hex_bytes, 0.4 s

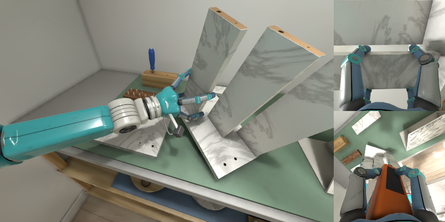R 308 -161 240, -3 100 2, -1 2 -100, 38, tips 0 -28 121, 26 0 122, 0 23 122, -25 0 122. L 89 209 311, 91 -1 42, 21 88 -43, 116, tips 0 62 124, 59 0 124, 0 -68 123, -67 0 124. Base. Head 16 41. Camera 382, 0 66 75, 100 0 0

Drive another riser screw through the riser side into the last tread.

800800800800800800D128008008008008008008008008008008008006E1AC97B187577750A318800800800800800800800800800800800800800800800800800
